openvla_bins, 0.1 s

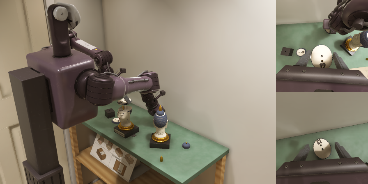R 141 156 1853, 43 66 62, 59 31 -74, 81. L -72 40 1721, 45 67 60, 54 33 -78, 71. Base. Camera 948, -3 -91 -41

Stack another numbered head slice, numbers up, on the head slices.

128 133 130 128 128 128 187 128 131 129 128 128 128 159 128 128 128
